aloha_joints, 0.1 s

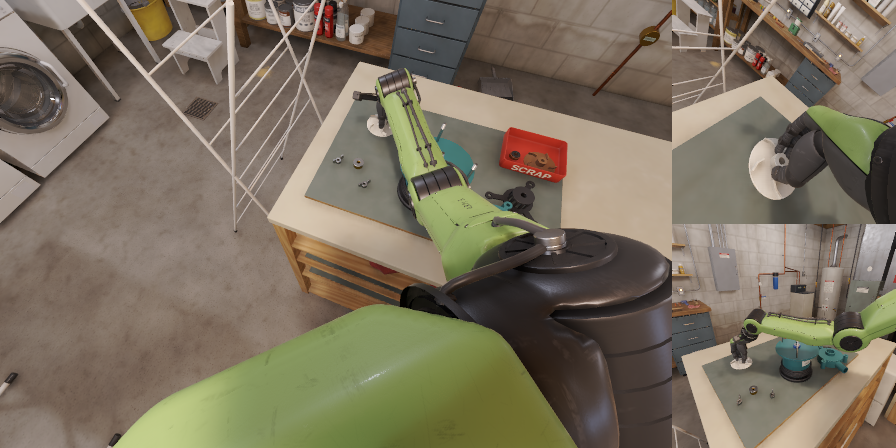R joints 37 22 57 -61 28, 658 -419 79, 3 -2 -100, 81 -59 4, 17, tips 15 26 124, 24 58 125, 6 59 125, -10 42 57. Torso joints 820. Base. Head -24 63. Camera 108 -26 694, 41 -18 -89, -40 -92 0
[0.644, 0.386, 1.001, -1.060, 0.491, 0.18, 0.015, 0.026, 0.124, 0.024, 0.058, 0.125, 0.006, 0.059, 0.125, -0.010, 0.042, 0.057, 0.820, 0.000, 0.000, 0.000, -0.414, 1.101]

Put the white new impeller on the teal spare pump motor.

[0.572, 0.371, 1.253, -1.237, 0.493, 0.02, 0.016, 0.042, 0.120, 0.023, 0.051, 0.122, 0.006, 0.051, 0.122, -0.010, 0.042, 0.057, 0.820, 0.000, 0.000, -0.001, -0.414, 1.101]
